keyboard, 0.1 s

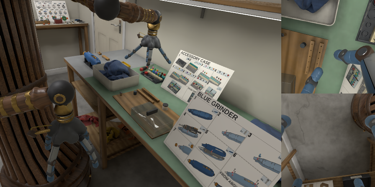R -232 607 540, 0 100 0, 34 0 94, 195, tips 0 -110 179, 109 0 179, 0 109 179, -109 0 179. L 80 455 1220, -6 100 3, -2 -3 100, 41, tips 0 31 179, 144 0 159, 0 -30 179, -144 0 159. Base. Camera 663, 4 50 87, 100 -7 0

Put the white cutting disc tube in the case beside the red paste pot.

L> d4 f4 s22
